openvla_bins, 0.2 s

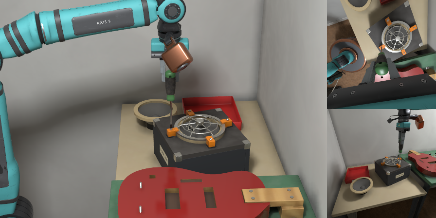R 21 -98 1679, 2 88 47, 100 -1 -3, 31. Base. Camera 1814, -2 -88 -47

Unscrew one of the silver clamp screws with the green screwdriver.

128 130 129 127 80 102 0 128 128 128
